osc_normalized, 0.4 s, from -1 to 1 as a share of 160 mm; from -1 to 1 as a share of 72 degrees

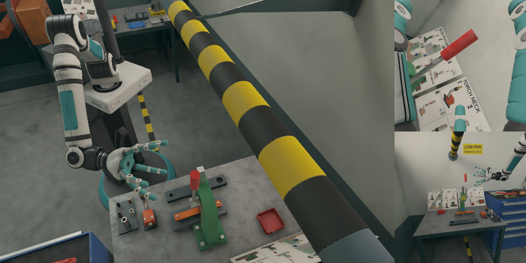R 652 -322 451, 94 34 0, 34 -93 -16, 158, tips 0 -90 147, 86 -28 146, 52 72 147, -52 72 147, -86 -28 147. Base. Camera 997 -601 1065, -38 56 -73, 84 53 -3

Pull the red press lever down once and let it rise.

done
